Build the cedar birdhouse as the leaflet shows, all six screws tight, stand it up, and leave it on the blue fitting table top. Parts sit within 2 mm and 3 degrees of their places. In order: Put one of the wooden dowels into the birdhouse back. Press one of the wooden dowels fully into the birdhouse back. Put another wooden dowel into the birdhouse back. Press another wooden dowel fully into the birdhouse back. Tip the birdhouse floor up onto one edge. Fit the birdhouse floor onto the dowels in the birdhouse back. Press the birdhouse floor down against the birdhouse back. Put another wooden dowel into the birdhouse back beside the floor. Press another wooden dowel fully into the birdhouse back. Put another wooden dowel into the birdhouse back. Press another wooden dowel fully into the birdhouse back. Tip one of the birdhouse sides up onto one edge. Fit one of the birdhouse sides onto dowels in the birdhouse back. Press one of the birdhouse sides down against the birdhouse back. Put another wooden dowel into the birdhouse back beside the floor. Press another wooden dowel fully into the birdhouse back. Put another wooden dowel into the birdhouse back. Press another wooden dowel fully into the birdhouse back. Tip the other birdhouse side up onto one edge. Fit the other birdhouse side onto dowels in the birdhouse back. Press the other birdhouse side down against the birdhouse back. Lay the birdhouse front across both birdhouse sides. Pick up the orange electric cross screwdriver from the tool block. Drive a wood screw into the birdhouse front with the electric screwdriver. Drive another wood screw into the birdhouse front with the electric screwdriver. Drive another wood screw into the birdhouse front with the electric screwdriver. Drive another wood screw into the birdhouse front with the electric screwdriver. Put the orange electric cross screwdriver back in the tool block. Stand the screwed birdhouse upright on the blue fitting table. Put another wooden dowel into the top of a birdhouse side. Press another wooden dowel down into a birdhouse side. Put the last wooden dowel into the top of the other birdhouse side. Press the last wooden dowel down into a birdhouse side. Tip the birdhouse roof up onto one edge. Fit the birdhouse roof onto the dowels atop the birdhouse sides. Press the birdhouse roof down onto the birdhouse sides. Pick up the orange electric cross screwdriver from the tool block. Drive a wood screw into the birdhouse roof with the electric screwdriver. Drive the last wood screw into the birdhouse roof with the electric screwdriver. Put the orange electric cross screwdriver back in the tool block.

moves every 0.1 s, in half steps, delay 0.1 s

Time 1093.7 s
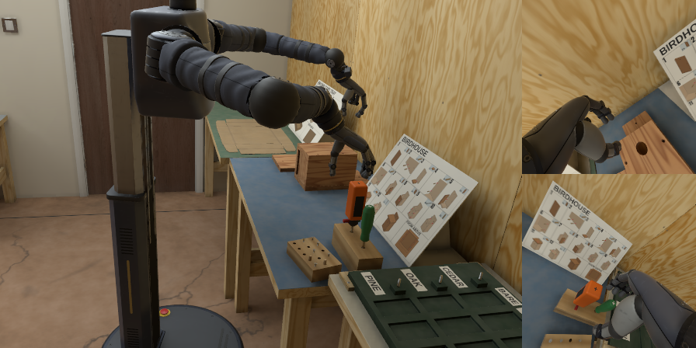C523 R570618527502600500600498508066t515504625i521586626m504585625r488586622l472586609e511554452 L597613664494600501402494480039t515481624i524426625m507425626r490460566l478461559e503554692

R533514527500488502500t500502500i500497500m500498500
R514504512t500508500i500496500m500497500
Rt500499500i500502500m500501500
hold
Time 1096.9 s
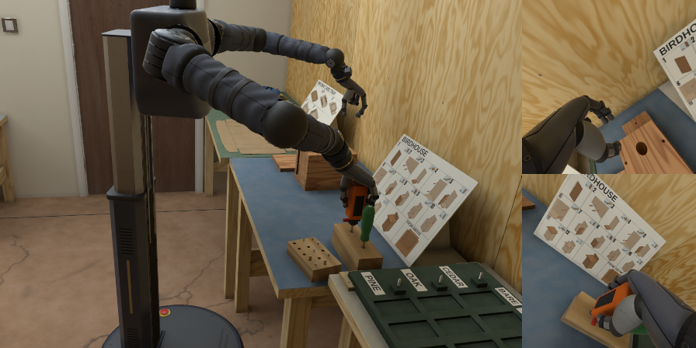C523 R577644534500600501598499518036t516522624i521573625m504573625r487572622l472571609e516568462 L597613663494600500402494481039t515481624i524426625m507425626r490460566l478461559e503554692

R500436500
R500430500t502536487e502462490
R500432502e502458490
R500444500e500464490
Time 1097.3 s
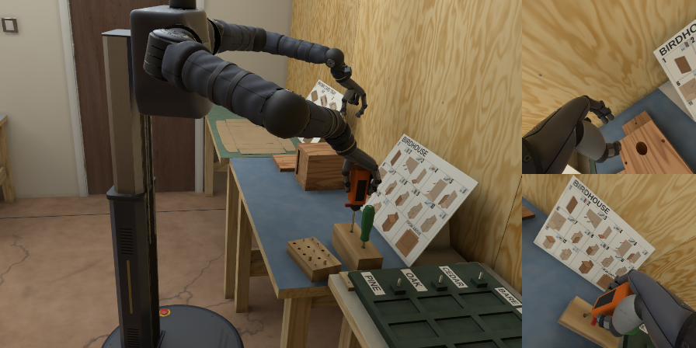C523 R577631534501600501598499518036t516522624i520573625m504572625r487572622l472568609e516562460 L597613663494600500402494481039t515481624i524426625m507425626r490460566l478461559e503553692

R498458500
R498478498
R500490500
hold
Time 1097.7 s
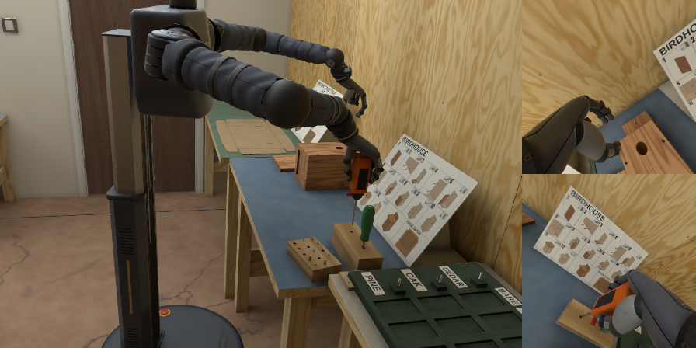C523 R577624534500600501598499518036t516522624i520573625m504572625r487572622l472568609e516556458 L597613663494600500402494481039t515481624i524426625m507425626r490460566l478461559e503553692

hold
R482502496500498500500
R462506489500494500500t500536487
R440510483500492500500
R428510478500490500500
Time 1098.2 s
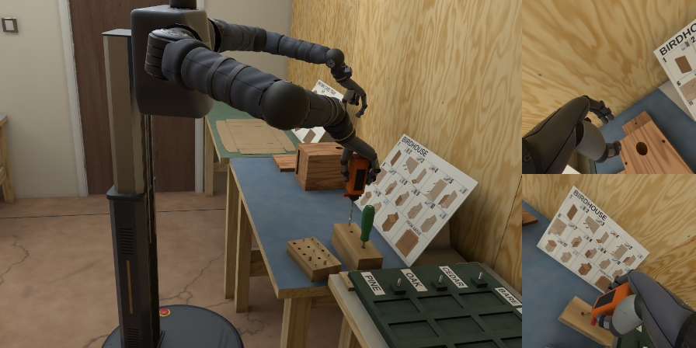C523 R574625533500600501598500520036t516522624i520573625m504572625r487572622l472568609e514557456 L597613664494600500402494481039t515481624i524426625m507425626r490460566l478461559e503553692

R422514478498490500500e461502461
R424514478498490500500e461502465
R438510483498492500500e467500471
R454508487500494502500
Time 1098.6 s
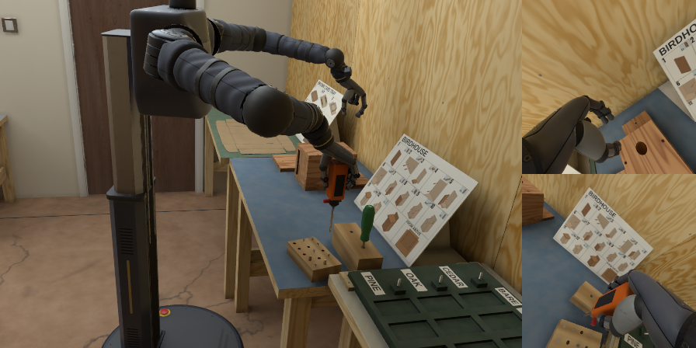C523 R558628528501600501596499527036t516522624i520572625m504572625r487572622l472568609e506558448 L597613663494600500402494481039t515481624i524426625m507425626r490460566l478461559e503553692

R474502493
R490500498
hold
hold
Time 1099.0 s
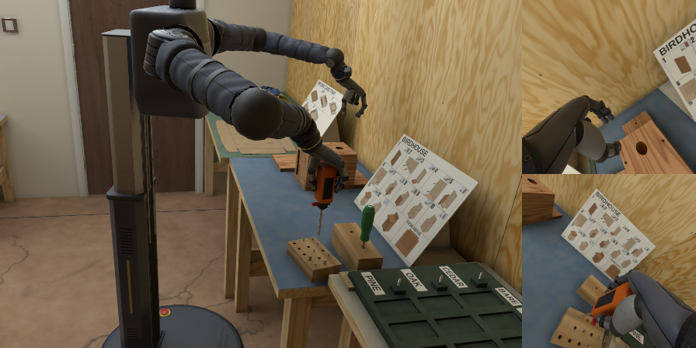C523 R552629526500600501595500530036t516522624i520572625m504572625r487572622l472568609e502558445 L597613663494600500402494481039t515481624i524426625m507425626r490460566l478461559e503553692

hold
hold
hold
R500508500
R500516498
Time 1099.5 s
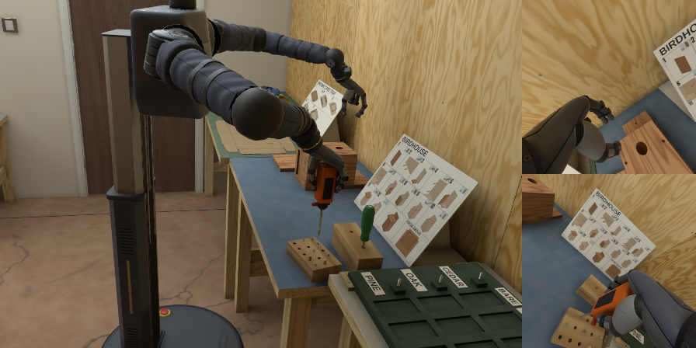C523 R552629527500600501595500530036t516522624i520572625m504572625r487572622l472568609e502558445 L597613663494600500402494480039t515481624i524426625m507425626r490460566l478461559e503553692

R500522498
R500520498
R500518500
R498512502
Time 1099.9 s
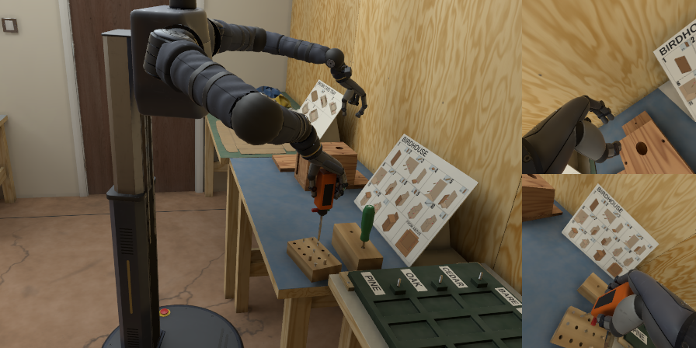C523 R552634526500600501595500530036t516522624i520572625m504572625r487572622l472568609e502561445 L597613663494600500402494480039t515481624i524426625m507425626r490460566l478461559e503553692

R500508502
R500506500
hold
R498502498
